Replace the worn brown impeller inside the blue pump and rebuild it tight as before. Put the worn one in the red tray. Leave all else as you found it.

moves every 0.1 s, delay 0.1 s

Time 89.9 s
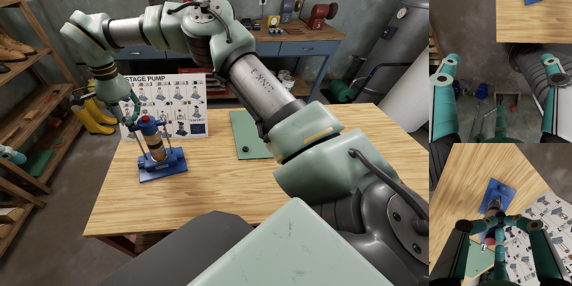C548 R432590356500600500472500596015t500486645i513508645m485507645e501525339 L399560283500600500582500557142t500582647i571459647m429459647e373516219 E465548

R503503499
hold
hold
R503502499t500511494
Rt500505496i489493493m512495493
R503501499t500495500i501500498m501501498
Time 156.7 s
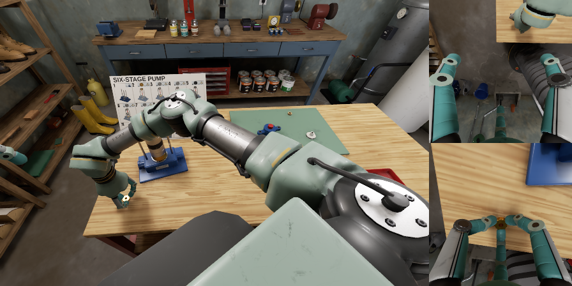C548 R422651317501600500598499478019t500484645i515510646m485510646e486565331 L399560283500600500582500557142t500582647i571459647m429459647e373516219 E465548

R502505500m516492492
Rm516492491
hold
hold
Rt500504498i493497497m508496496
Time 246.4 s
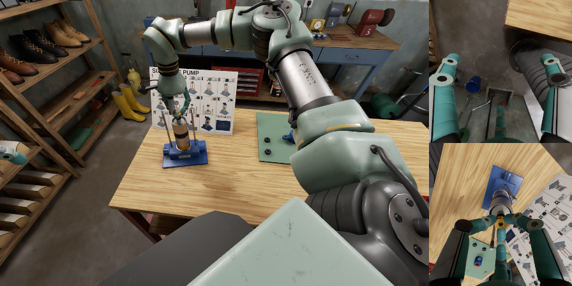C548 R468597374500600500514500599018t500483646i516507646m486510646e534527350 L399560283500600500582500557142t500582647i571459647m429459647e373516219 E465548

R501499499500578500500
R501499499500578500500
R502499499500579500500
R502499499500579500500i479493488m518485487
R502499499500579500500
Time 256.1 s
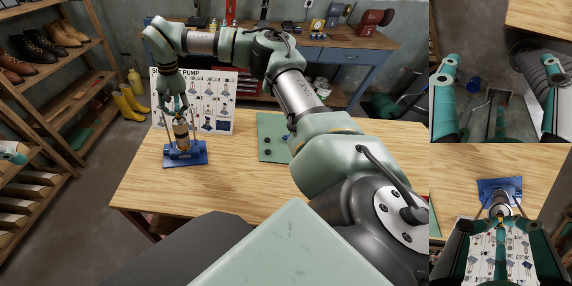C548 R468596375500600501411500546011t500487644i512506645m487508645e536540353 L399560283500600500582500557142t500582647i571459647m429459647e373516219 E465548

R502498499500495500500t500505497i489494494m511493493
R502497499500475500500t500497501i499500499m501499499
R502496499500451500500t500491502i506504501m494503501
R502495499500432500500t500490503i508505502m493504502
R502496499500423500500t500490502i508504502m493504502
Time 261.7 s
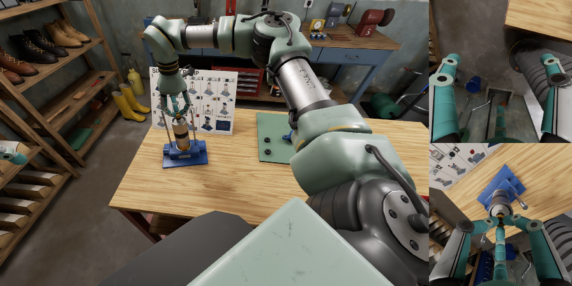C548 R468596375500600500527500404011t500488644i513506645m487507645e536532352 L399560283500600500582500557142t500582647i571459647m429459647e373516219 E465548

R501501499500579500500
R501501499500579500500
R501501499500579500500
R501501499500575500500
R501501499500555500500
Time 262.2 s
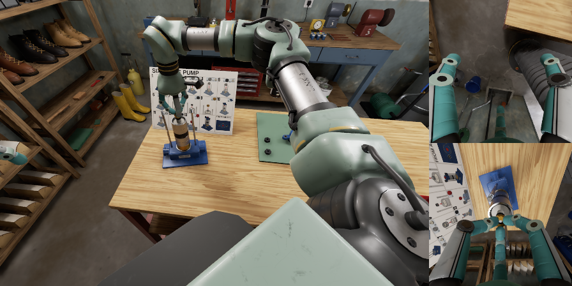C548 R468597375500600501430500429011t500488644i513506645m487507645e536535352 L399560283500600500582500557142t500582647i571459647m429459647e373516219 E465548

R501501499499533500500
hold
hold
hold
R501501498500501500500
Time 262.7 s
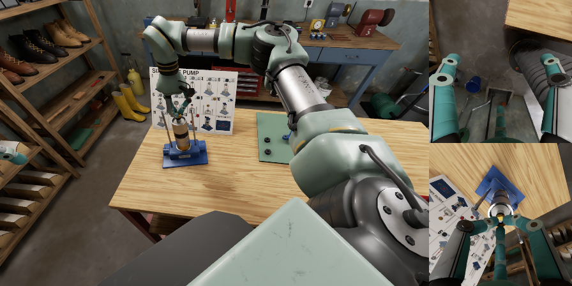C548 R468597375500600500405500470011t500488645i513506645m487507645e536537353 L399560283500600500582500557142t500582647i571459647m429459647e373516219 E465548

hold
hold
R501501498500521500500
R501501498500539500500
R501501499500539500500
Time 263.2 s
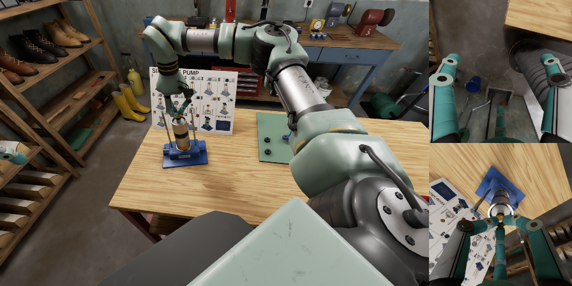C548 R468597375500600500402500479011t500488645i513506645m487507645e536537353 L399560283500600500582500557142t500582647i571459647m429459647e373516219 E465548

R501501498500526500500
hold
hold
hold
hold
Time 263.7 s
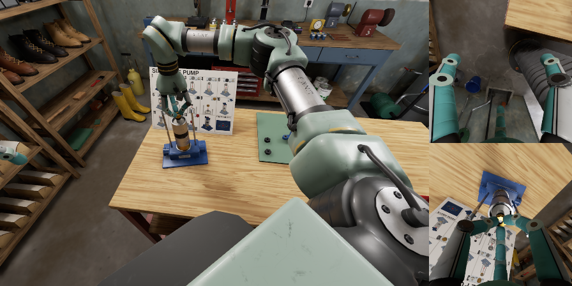C548 R468597375500600501400500507011t500488645i514506645m488507645e536538353 L399560283500600500582500557142t500582647i571459647m429459647e373516219 E465548

Rm516490490
Rt500506496i489496493m510494493
Rt500495500i499502499m499500499
Rt500488502i507506501m491505501
Rt500487503i509507502m490505502
R502500499t500487503i509506502m490506502
Rt500495501i504503501m496502501
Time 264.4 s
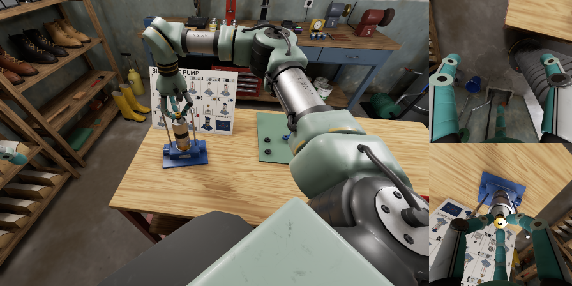C548 R468597374500600500400500508030t500477646i520511646m480511646e536539353 L399560283500600500582500557142t500582647i571459647m429459647e373516219 E465548

Rt500499500
Rt500502500
hold
Rt500501500
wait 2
R501486499t500491500i507504500m493504500
R501473499t500483500i515508500m486509500
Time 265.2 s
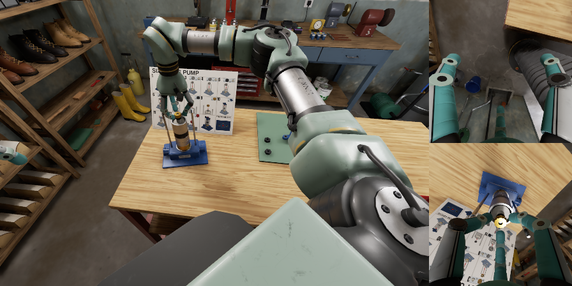C548 R469597374500600500400500508035t500475647i522513646m478513646e536539353 L399560283500600500582500557142t500582647i571459647m429459647e373516219 E465548

R502460499500497500500t500477500i520512500m480512500
R506456499500494500500i516509500
R514461500500492500500
R524472502500491500500
R536487505500489500500
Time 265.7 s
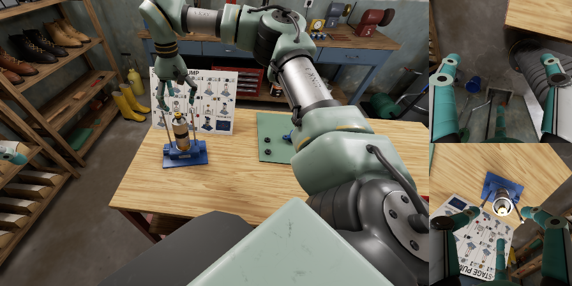C548 R471583375500600500400500502082t500451647i542524647m458525647e537531351 L399560283500600500582500557142t500582647i571459647m429459647e373516219 E465548

R547501507500486500500
R560512509500482500500
R570518510500478500500
R577522510500475500500
R580523510500472500500
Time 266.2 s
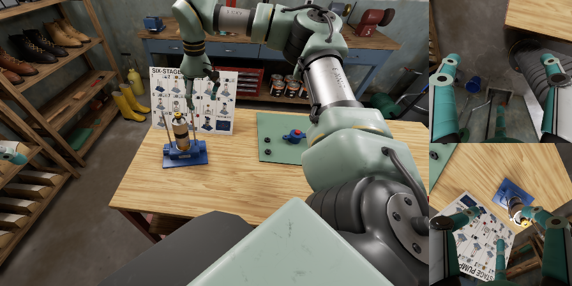C548 R491585378500600501402500480083t500450647i543525646m457525647e554530351 L399560283500600500582500557142t500582647i571459647m429459647e373516219 E465548

R581524510499470500500
R581524510499469500500
R581524510500468499500
R581524510500468499500
R582524511500467499500
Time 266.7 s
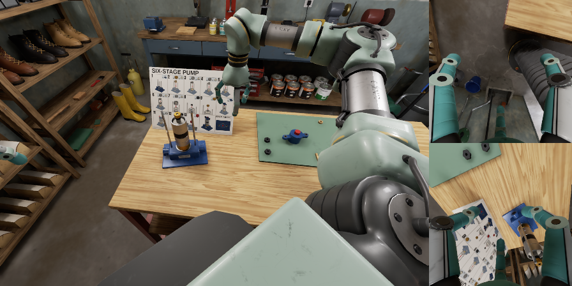C548 R522595383500600500418500443083t500450647i543525646m457525647e580536345 L399560283500600500582500557142t500582647i571459647m429459647e372516219 E465548

R582524510500467500500
R581524511500467500500
R581524510500467500500
R581524510500467500500
R581524510501468500500
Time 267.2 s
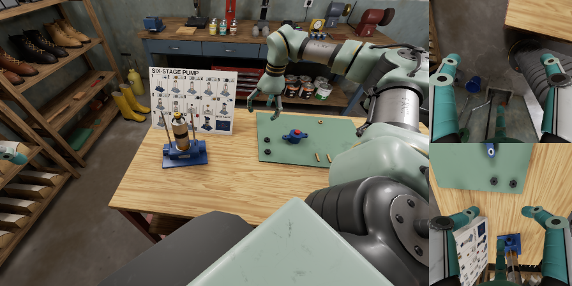C548 R554605388499600500451499413083t500450647i543525646m457525647e599543335 L399560283500600500582500557142t500582647i571459647m429459647e372516219 E465548

R579524510501470499500
R577523510501472499500
R569522509501475499500
R560522507500479499500
R549525505500482500500
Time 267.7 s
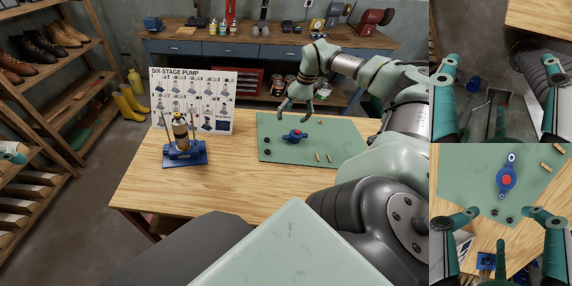C548 R584615393499600500487500401083t500450647i543525646m457525647e609549327 L399560283500600500582500557142t500582647i571459647m429459647e372516219 E465548

R539529504501485500500
R530536503501487500500
R522540502501488499500
R513539501501490499500
R506533499501492500500
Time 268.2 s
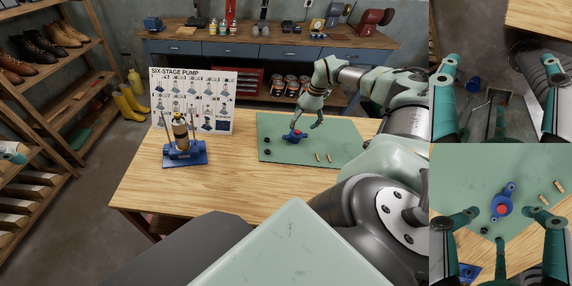C548 R598629395500600500507500400083t500450647i543525646m457525647e609551327 L399560283500600500582500557142t500582647i571459647m429459647e372516219 E465548

R503522498501495500500
R501511498
hold
hold
hold
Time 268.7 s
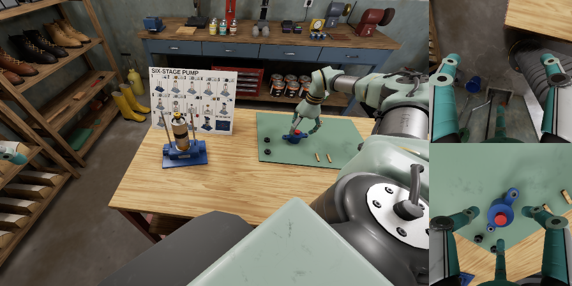C548 R599636395500600500513500401083t500450647i543525646m457525647e608553328 L399560283500600500582500557142t500582647i571459647m429459647e372516219 E465548

hold
hold
R499497499
R498497498
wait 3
R500506499t500504500i496498500m504498500
R500514499t500505500m504497500
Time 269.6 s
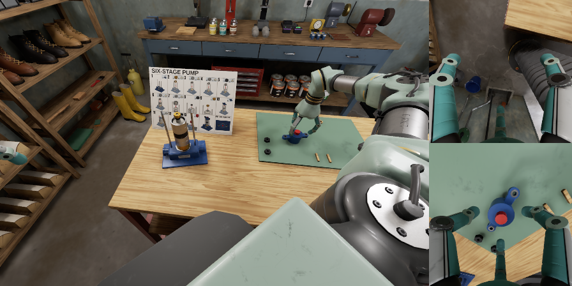C548 R598636395500600500513500401083t500450647i543525646m457525647e608553328 L399560283500600500582500557142t500582647i571459647m429459647e372516219 E465548

R501521498t500505500i496498500m504497500
R501523498t500505500i496498500m504497500
R501517498500501500500t500505500i496497500m504498500
Rt500505500i496497500m504498500
Rt500505500i496498500m504498500
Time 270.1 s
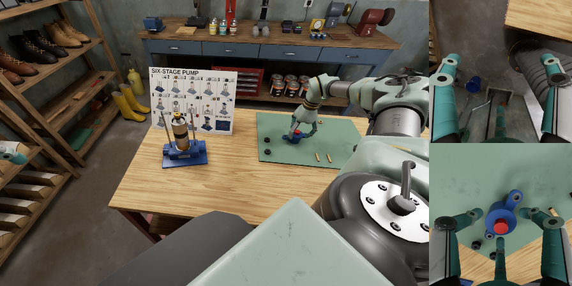C548 R599644395500600500512500401070t500458647i538522647m463521647e605555330 L399560283500600500582500557142t500582647i571459647m429459647e372516219 E465548

Rt500505500i496498500m504498500
Rt500505500i496498500m504498500
Rt500505500i496498500m504498500
Rt500501500i496498500m504497500
Ri496498500m504497500
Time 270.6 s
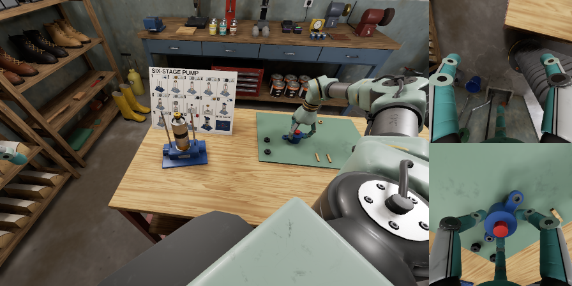C548 R599645395500600500512500401057t500464647i532519647m468519647e605555330 L399560283500600500582500557142t500582647i571459647m429459647e372516219 E465548

Rt500505499i496497499m504497499
Rt500511497i490494497m510494497
Rt500516495i484491494m517491494
Ri483490494
Rm517491494
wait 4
R500497497
hold
hold
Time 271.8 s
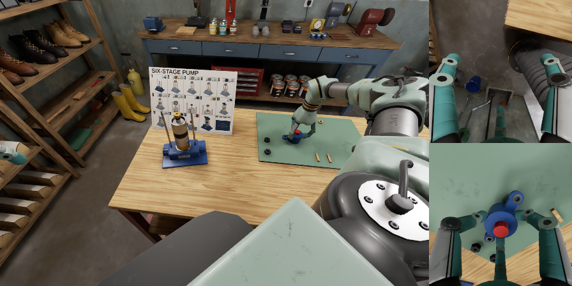C548 R599645395500600500512500401053t500466646i531517646m470517646e605555330 L399560283500600500582500557142t500582647i571459647m429459647e372516219 E465548

hold
R500490498
R500482498
R499470499
R498460498
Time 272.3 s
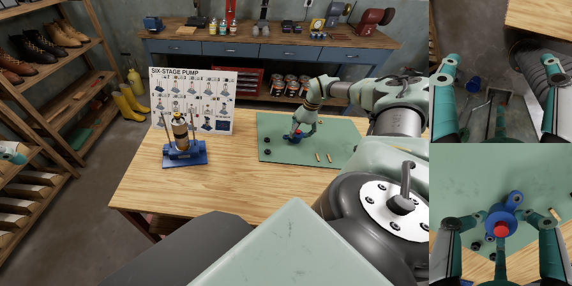C548 R599643394500600500512500401053t500466646i531517646m470518646e606555329 L399560283500600500582500557142t500582647i571459647m429459647e372516218 E465548

R493451497
R487449496
R477452495
R466458494
R454462492
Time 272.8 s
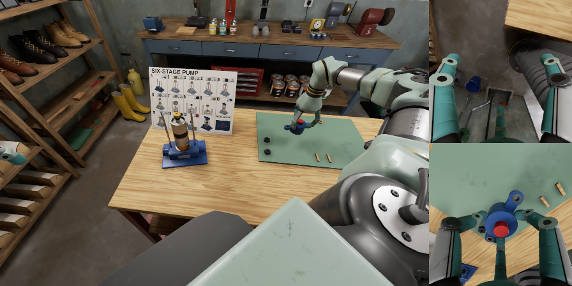C548 R594626394499600500512501401053t500466646i531517646m470518646e610552326 L398560283500600500582500557142t500582647i571459647m429459647e372516219 E465548

R444464490e491489509 Le501500503
R437464489
R434464488t500512496i482493494m517490494
R433464487
R432465487
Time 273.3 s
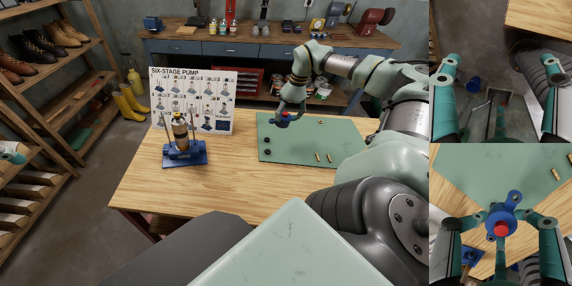C548 R572613390500600500512500401053t500467646i531517646m470518646e608548328 L399560283500600500582500557142t500582647i571459647m429459647e372516218 E465548

R432465487500499500500
R432465488
R432464488e464478524
R431464487e461477524
R431464487e458476523
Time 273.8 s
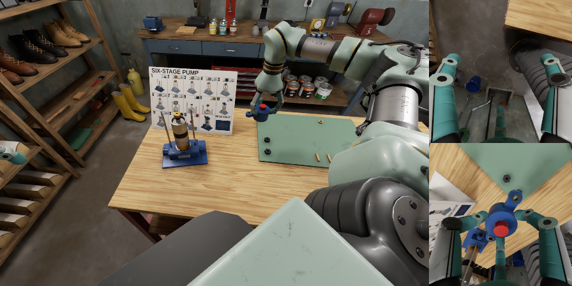C548 R546601386500600501512501401053t500467646i531517646m469518647e598542335 L399560283500600500582500557142t500582647i571459647m429459647e372516218 E465548

R432464487e455476522
R432464487e451476521
R432464487e447477520
R432464487e444477518
R432464487e442477515
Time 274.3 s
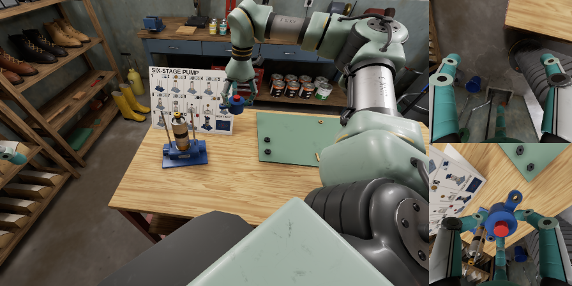C548 R519588382500600500513500401053t500467646i531517646m469518647e582533344 L399560283500600500582500557142t500582647i571459647m429459647e372516219 E465548

R432465487e440477512
R432465487e436478510
R432465487i482493494e435478506
R433466487e433479503
R439470488e438482499
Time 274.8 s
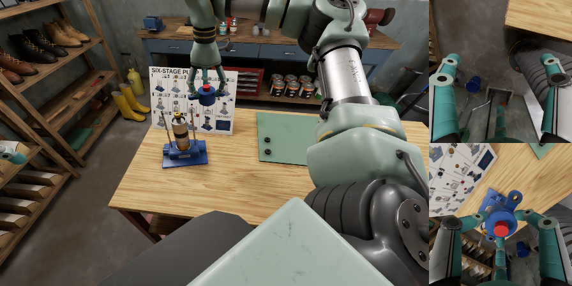C548 R493576378500600500513500401053t500467646i531517646m469518647e560524348 L399560283500600500582500557142t500582647i571459647m429459647e373516219 E465548

R445475489e443486497
R454485490e451493497
R462495491e459499498
R471509493e469509501
R479520495i482493494m518491493e477514503
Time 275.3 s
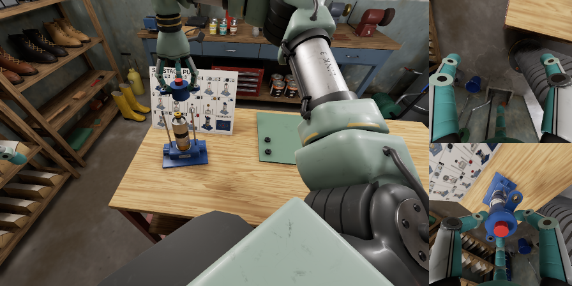C548 R473570375500600500513500401053t500467646i530518646m469517647e540519348 L399560282500600500582500557142t500582647i571459647m429459647e373516219 E465548

R487530497e486520505
R493535497e492522506
R498533498
R501526498
R501515498
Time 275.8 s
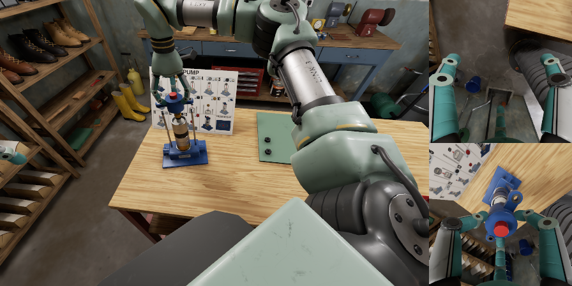C548 R468583374500600500513500401053t500467646i530518646m469518647e535525350 L399560282500600500582500557142t500582647i571459647m429459647e373516218 E465548

R501506498
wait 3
Rt500511497m519491493
hold
R502497499
hold
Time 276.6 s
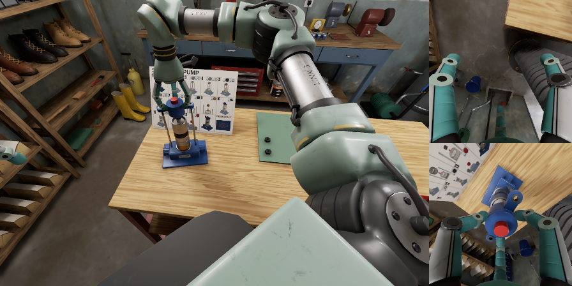C548 R468586374500600500513500401053t500468646i530518646m469518647e536528350 L399560282500600500582500557142t500582647i571459647m429459647e373516218 E465548

hold
R502497499500502501500
R503497500500504502500
hold
R502498500
R501501499
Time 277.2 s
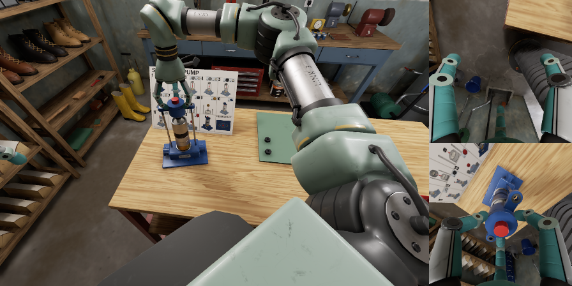C548 R469587375498600500509500400053t500468646i530518646m469518647e537529351 L399560282500600500582500557142t500582647i571459647m429459647e373516218 E465548

R501504498i481494494m519492493
R501508498
R501511498
R501513498
R501513498
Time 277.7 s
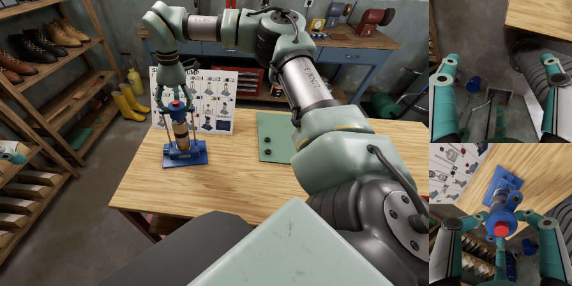C548 R469590375498600500509500400053t500468646i530519646m469518647e537531351 L399560282500600500582500557142t500582647i571459647m429459647e373516218 E465548

R501511498
R501508498
R501504498
hold
hold
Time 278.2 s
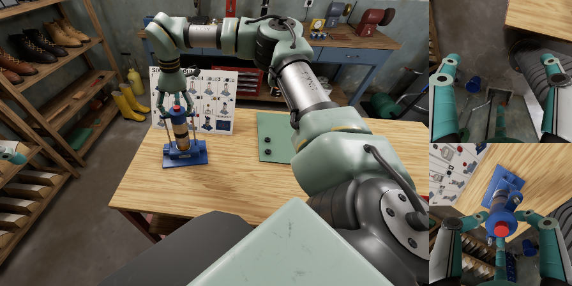C548 R469595375498600500509500400053t500468646i530519646m469518647e538534352 L399560282500600500582500557142t500582647i571459647m429459647e373516218 E465548

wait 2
R501499498t500508498i486494495m515494495
Rt500503500i495498499m505498499
Rt500499500i501500500m499500500
Rt500498500i502501500m498501500
Rt500497500i503502500m498502500
Rt500496500i503503500m497502500
Rt500488500i508505500m492505500
Rt500490500i507503500m494503500
hold
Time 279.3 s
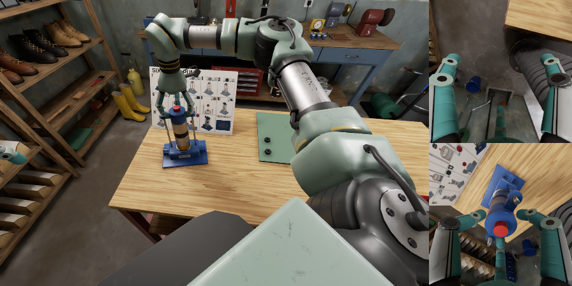C548 R469595375498600500509500400065t500461647i535522647m464521647e537534352 L399560283500600500582500557142t500582647i571459647m429459647e373516219 E465548

hold
hold
hold
R500486499t500509500i493496500m507496500
R501473499t500512500i490494500m511494500
R501458499500499500500t500512500i490494500m511494500
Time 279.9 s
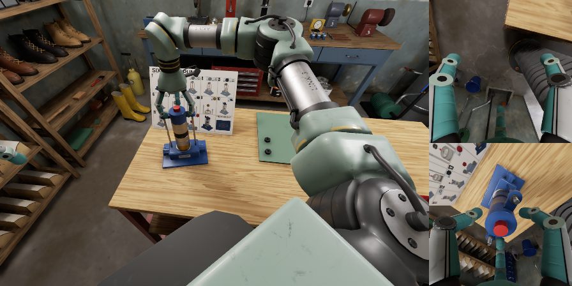C548 R469594375498600500509500400069t500458647i537522647m463521647e537534352 L399560283500600500582500557142t500582647i571459647m429459647e373516219 E465548

R504452499500497500500t500502499i497498499m503498499
R508454500500496500500t500507498i492495498m508495498
R514461501500495500500t500502500i499499500m502499500
R522473503500495500500t500507499i493496499m507496498
R530486504500495500500t500500501i500500501m499500501
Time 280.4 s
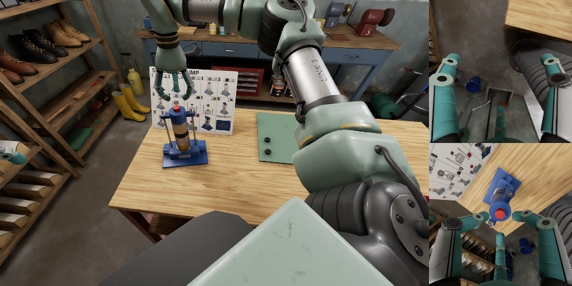C548 R471578375498600500513501401047t500469646i528516646m473515646e538524350 L399560283500600500582500557142t500582647i571459647m429459647e373516219 E465548

R538500506500494500500t500503499i495497499m505497499
R546511508500492500500t500498501i502501501m498501501
R555521509500490500500
R563529510500487500500m497502501
R569534511500486499500
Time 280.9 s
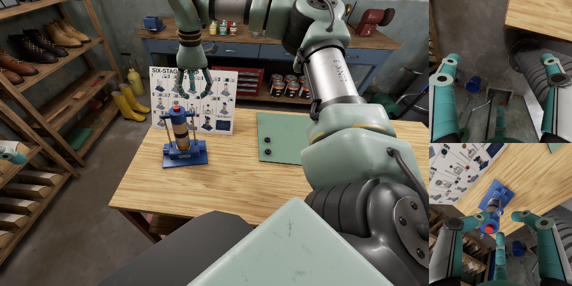C548 R487580378498600500523501403045t500469647i527515646m474515646e551524350 L399560283500600500582500557142t500582647i571459647m429459647e373516219 E465548

R573536512500484499500
R574537512500483499500
R574538512500483500500
R574538512500483500500
R574537512500483500500
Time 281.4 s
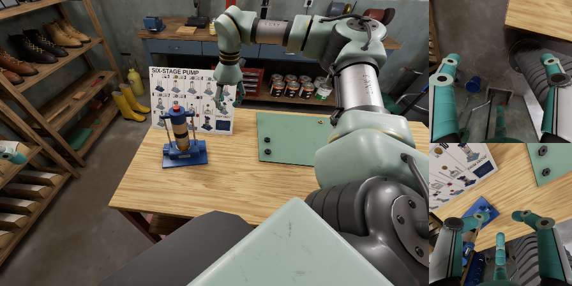C548 R515595384498600500544500410046t500469647i527516647m473515647e574533347 L399560283500600500582500557142t500582647i571459647m429459647e373516219 E465548

R574537512500483499500
R573536511500483499500
R567534510501484499500
R561532509501486499500
R552531508501488499500
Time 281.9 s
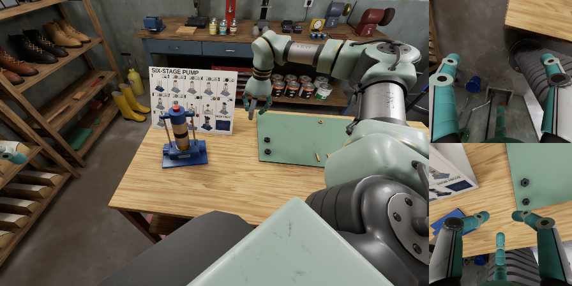C548 R543609389499600500563500422046t500469647i527516647m473515647e592542340 L399560283500600500582500557142t500582647i571459647m429459647e372516219 E465548

R546532507500489499500
R539535505500490500500
R534538505500491500500
R528541503501492500500
R522544503501492500500
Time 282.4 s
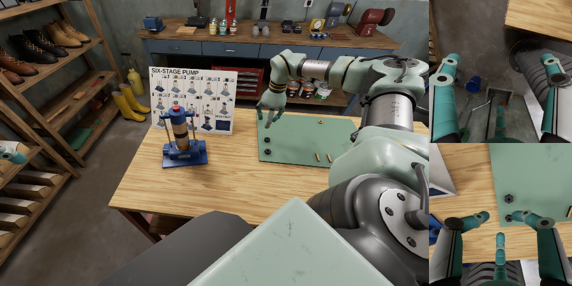C548 R560624392499600499574500432046t500469647i527516647m473515647e599548336 L399560283500600500582500557142t500582647i571459647m429459647e372516219 E465548

R516547501501492500500
R511548500501493500500e489513509
R506543499501494500500
R503536499
R501523499500497500500
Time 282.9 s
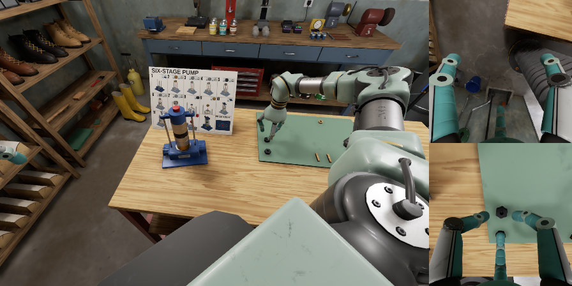C548 R565642393499600500580500440046t500469647i527516647m473515647e598553337 L399560283500600500582500557142t500582647i571459647m429459647e372516219 E465548

hold
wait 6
R499498499
hold
hold
hold
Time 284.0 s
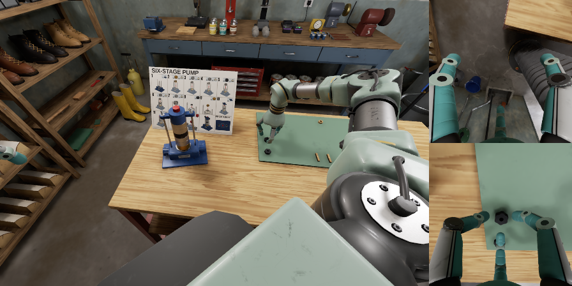C548 R565647393500600499581500441046t500469647i527516647m473515647e596555338 L399560283500600500582500557142t500582647i571459647m429459647e372516219 E465548

R500503498501490500500t500504500i496498500m504498500
R501508498501479500500t500505500
R501512498500470500500t500505500i496498500m504497500
R501512498500468500500t500505500i496498500m504497500
R501509498500476500500t500505500i496498500m504497500
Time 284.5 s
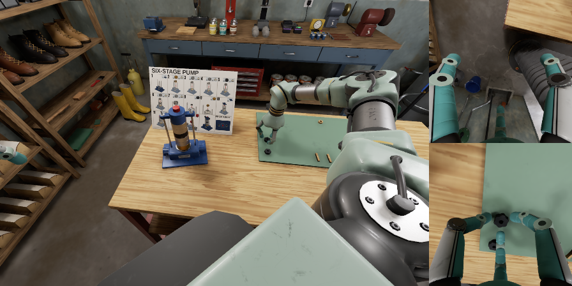C548 R566650393500600500592500460037t500474647i524514647m477513647e595556338 L399560283500600500582500557142t500582647i571459647m429459647e372516219 E465548

R500504498t500505500i496498500m505498500
Rt500505500i496497500m505498500
Rt500505500i496497500m505498500
Rt500503500i496497500m502499500
Rt500506497i493496496m507495496
Rt500512494i485492492m515491492
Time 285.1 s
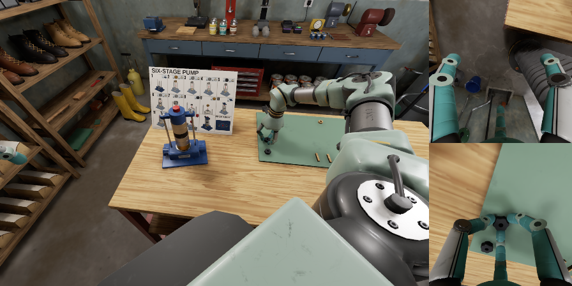C548 R566652393500600499597500475026t500480647i519511647m482511647e594557339 L399560283500600500582500557142t500582647i571459647m429459647e372516219 E465548

Rm515491492
hold
hold
R500485498
R500472498500499500500
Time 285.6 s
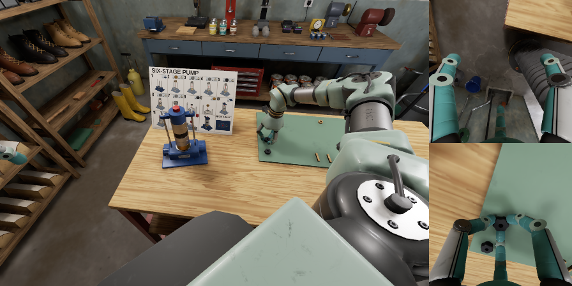C548 R566652393500600499597500475023t500482646i518511646m483510647e594557339 L399560283500600500582500557142t500582647i571459647m429459647e372516219 E465548

R499457498500498500500
R498448498500497500500
R495444497500496500500
R492443497500496500500t500512494i485491492m516491491
R488446496500496500500t500513494i483490491m518489490
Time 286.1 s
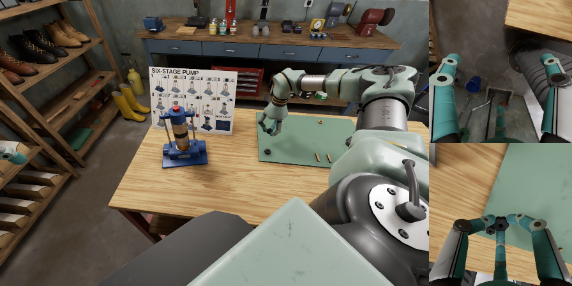C548 R565635393499600500598500478023t500482646i518511646m483510647e599552336 L399560283500600500582500557142t500582647i571459647m429459647e372516219 E465548

R484449496500496500500t500515492i481489489m520488488
R480453495500496500500
R476455494500495499500
R472459493500495499500t500514493e488481507
R468461493500495499500e485481509
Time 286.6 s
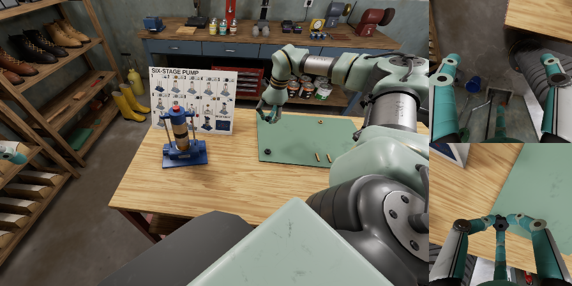C548 R558616392500600500599500484023t500482646i517510646m483510646e600547335 L399560283500600500582500557142t500582647i571459647m429459647e372516219 E465548

R464464492500495500500
R460467491500494500500
R456470490500494500500
R452472490499494500500
R445473489499493500500
